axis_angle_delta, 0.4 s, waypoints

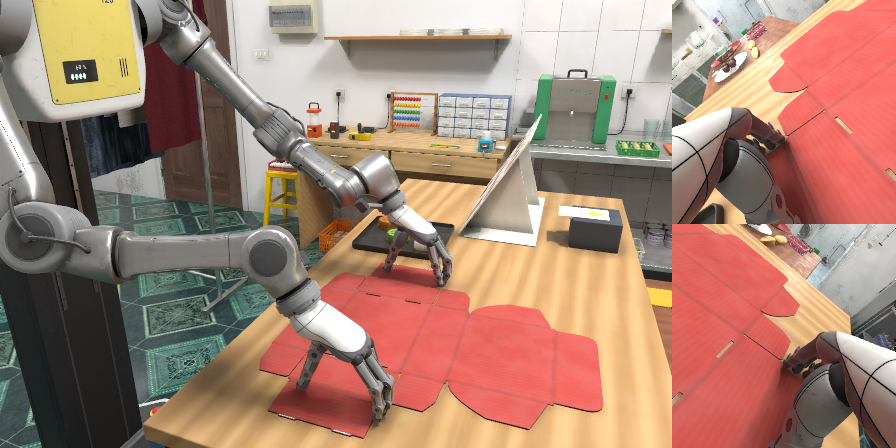R 716 -186 868, -5 -1 -100, 100 3 -5, 104, tips 9 -10 133, 25 113 135, 6 114 135, -11 113 131. L 705 227 868, -5 0 -100, -100 -2 5, 104, tips 9 10 133, 25 -113 135, 6 -115 135, -11 -113 131. Base. Camera 968 -759 1366, -38 85 -35, 91 41 -1

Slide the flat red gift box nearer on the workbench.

right position: -5.0 -0.2 -0.2; rotation: 0.15 0.99 0.01 0.6; thumb: 0.0 0.0 0.0; index: 0.0 -0.1 0.0; middle: 0.0 -0.3 0.1; ring: 0.0 0.0 0.0
left position: -5.0 -0.2 -0.2; rotation: -0.15 0.99 -0.04 0.6; thumb: 0.0 0.0 0.0; index: 0.0 0.1 0.0; middle: 0.0 0.4 0.1; ring: 0.0 0.0 0.0
base: 0.0 0.0 0.0
